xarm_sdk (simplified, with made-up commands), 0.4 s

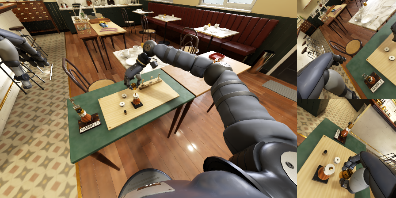R 579 -76 952, 1 0 -100, -5 100 0, 20, tips 15 28 124, 24 62 125, 6 64 125, -10 41 57, -21 41 52. L 469 217 1173, 0 0 -100, -100 0 0, 96, tips 15 12 123, 21 -106 124, 4 -106 125, -13 -107 122, -28 -104 102. Base. Camera 126 -23 1336, 64 -20 -74, -30 -95 0
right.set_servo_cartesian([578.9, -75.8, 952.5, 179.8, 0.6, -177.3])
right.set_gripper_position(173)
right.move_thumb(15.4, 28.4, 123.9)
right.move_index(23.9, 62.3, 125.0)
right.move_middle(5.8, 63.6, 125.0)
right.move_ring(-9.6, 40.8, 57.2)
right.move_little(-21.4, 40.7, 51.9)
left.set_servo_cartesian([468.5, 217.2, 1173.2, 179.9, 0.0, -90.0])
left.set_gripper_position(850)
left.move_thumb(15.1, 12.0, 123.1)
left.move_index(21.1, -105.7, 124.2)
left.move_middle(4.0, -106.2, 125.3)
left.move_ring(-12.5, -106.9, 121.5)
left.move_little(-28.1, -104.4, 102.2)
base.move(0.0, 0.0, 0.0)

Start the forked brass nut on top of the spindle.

right.set_servo_cartesian([538.3, -74.0, 965.2, 180.0, 0.3, -158.6])
right.set_gripper_position(45)
right.move_thumb(16.5, 42.1, 120.1)
right.move_index(22.8, 55.6, 123.2)
right.move_middle(5.7, 56.9, 122.4)
right.move_ring(-10.4, 41.4, 56.7)
right.move_little(-21.5, 41.9, 50.7)
left.set_servo_cartesian([468.1, 217.0, 1173.6, 180.0, 0.0, -90.0])
